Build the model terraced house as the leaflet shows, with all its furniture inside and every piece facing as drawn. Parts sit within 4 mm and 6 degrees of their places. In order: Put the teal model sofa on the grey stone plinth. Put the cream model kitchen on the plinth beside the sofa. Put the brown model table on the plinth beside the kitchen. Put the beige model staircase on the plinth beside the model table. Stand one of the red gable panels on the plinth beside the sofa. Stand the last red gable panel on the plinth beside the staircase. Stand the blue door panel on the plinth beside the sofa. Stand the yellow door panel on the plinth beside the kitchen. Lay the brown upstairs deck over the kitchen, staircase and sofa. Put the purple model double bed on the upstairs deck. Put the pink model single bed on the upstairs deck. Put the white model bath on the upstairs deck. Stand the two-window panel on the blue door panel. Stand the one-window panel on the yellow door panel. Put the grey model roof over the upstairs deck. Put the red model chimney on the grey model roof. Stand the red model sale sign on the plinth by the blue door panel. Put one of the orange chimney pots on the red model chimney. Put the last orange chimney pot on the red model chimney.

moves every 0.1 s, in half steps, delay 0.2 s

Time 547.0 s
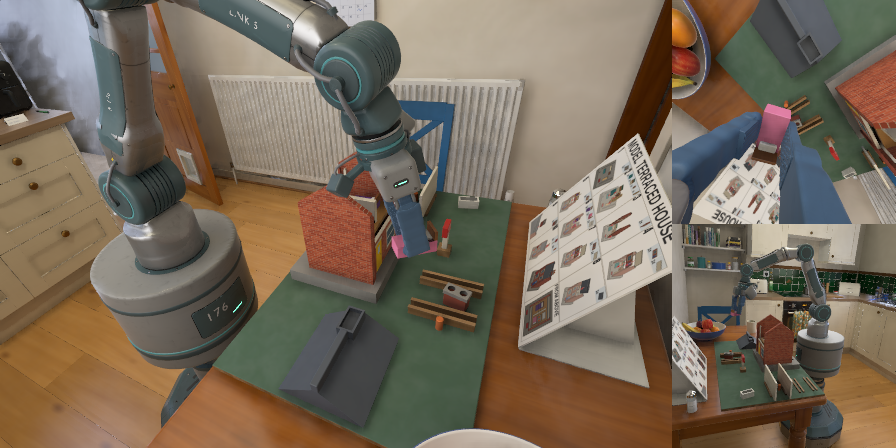C535 R519579359524597499499501600029e421485401

R463444569500582500500
R460458576500582500500
R457470582502582501500
R456484583502582501500
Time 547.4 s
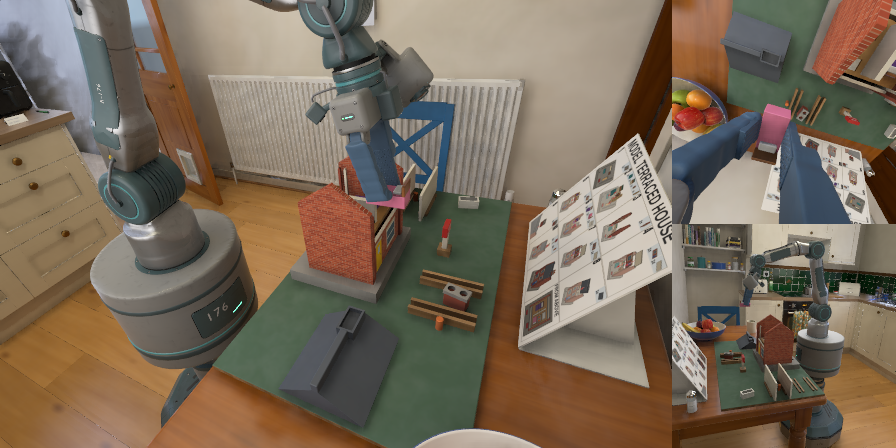C535 R512566371520597485556501583029e410481410

R453494586502584501500
R453502586502584501500
R453508586504582502500
R456522585504582502500
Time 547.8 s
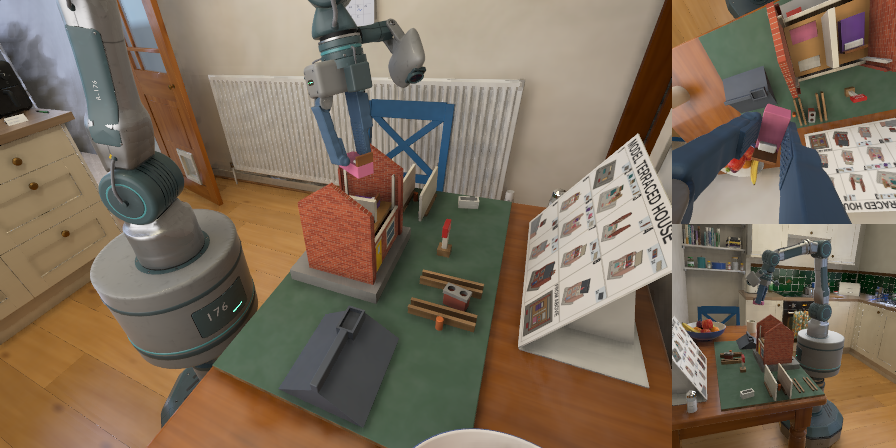C535 R503563389508597476594501535029e405480415

R458538580504582502500
R465570563502574501500
R474598543502562501500
R486616522504538502500
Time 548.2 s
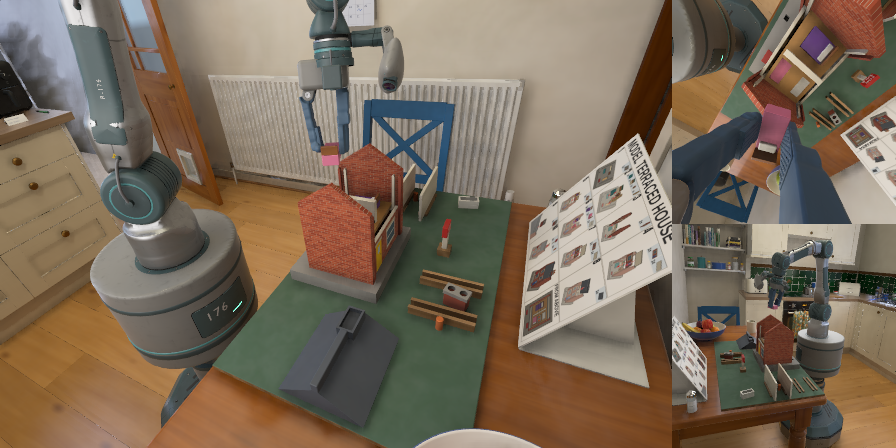C535 R494569406494597476597500477029e407480417

R495616506
R497602501
R497586501501500498500
R497568501
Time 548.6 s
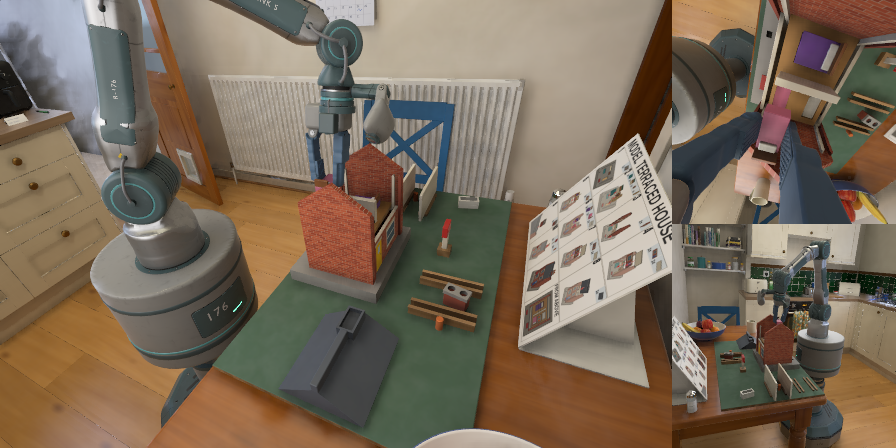C535 R492593410488597479590502456029e419483418

R496552498
R498534499
R497522501
R497512501
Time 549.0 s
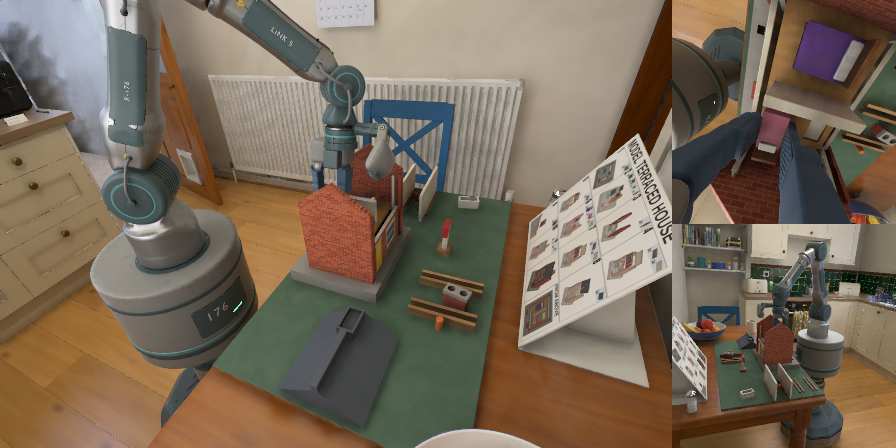C535 R492607410488597479590501455029e425485419

R498506499
hold
hold
hold
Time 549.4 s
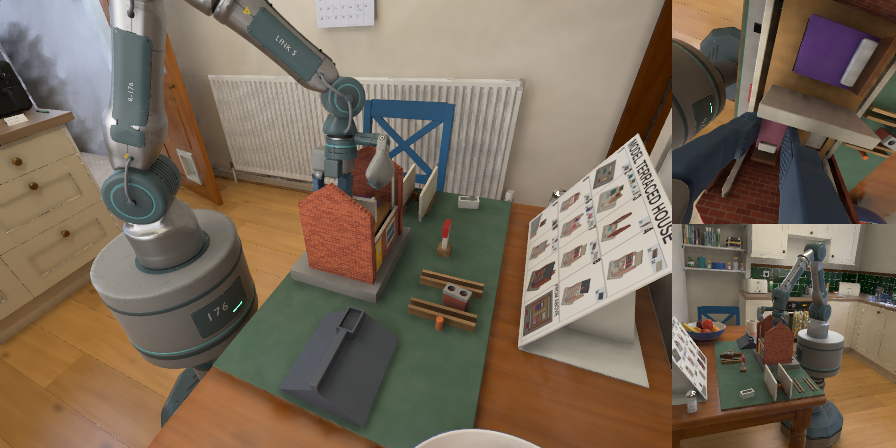C535 R492610410488597479590501456029e427486419

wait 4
R496500500
R496502500498500499500
R496504498
R498504499
R498506499
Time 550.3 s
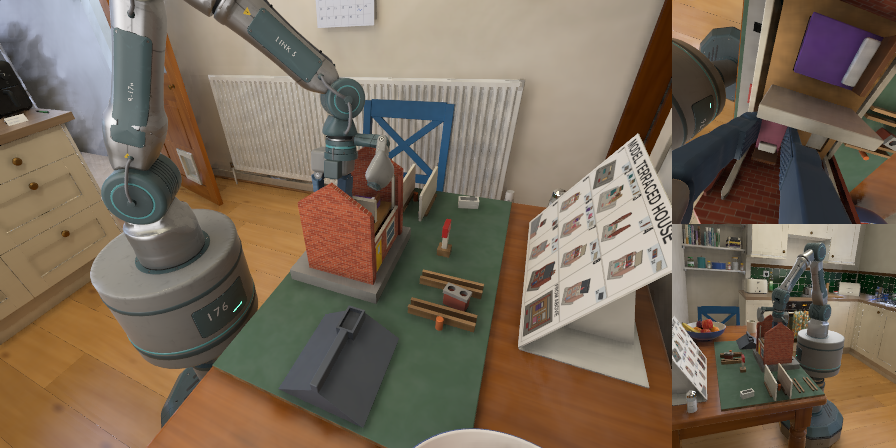C535 R491611410489597478590501456029e427486419

R498506499
R498504499
R496502500
R496502500
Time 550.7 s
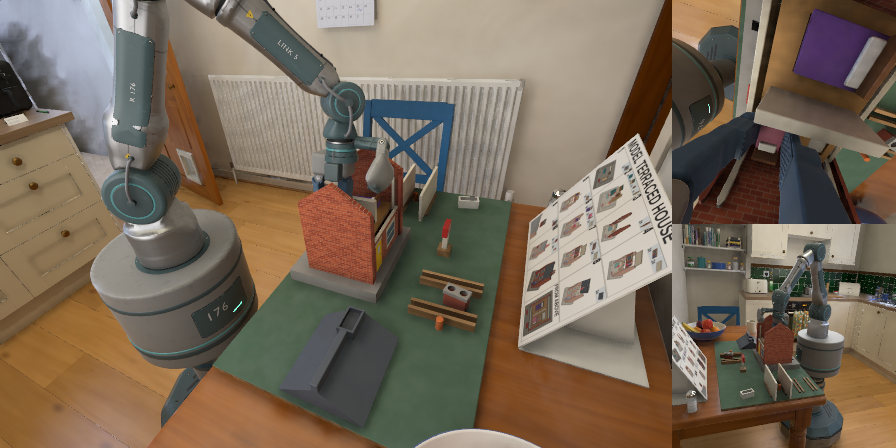C535 R492613410489597478590501456029e428487419

hold
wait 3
R498500499500500500514
R498500499500500500509
hold
